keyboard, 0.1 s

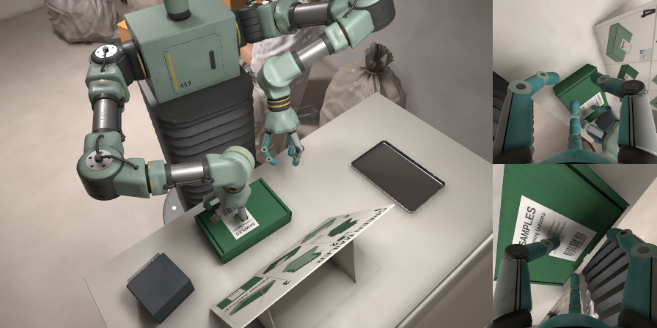R -89 858 541, -13 97 18, -54 -22 81, 89, tips 0 -34 146, 53 31 147, -53 31 147. L 73 784 648, 13 91 -40, 59 -39 -70, 56, tips 0 36 146, 31 -18 146, -32 -18 147. Base. Camera 937, -4 78 63, 100 5 0

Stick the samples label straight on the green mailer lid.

R> a6 f3 w9 k1 l1 x1 thumb 0 5 1
